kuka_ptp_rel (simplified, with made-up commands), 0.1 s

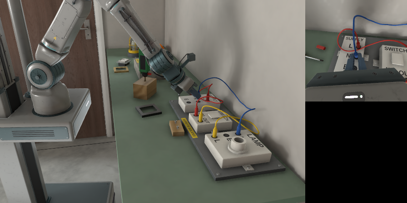R joints 8 29 -9 112 89 31 -115, 655 -51 79, 64 30 -70, 40 -92 -2, 10. Torso joints 465. Base. Camera 463 -960 482, 2 90 -43, 100 -2 -1

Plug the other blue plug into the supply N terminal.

PTP_REL {A1 0.06, A2 0.21, A3 0.08, A4 0.03, A5 0.40, A6 -0.03, A7 -0.45}
GRIP(0.0)
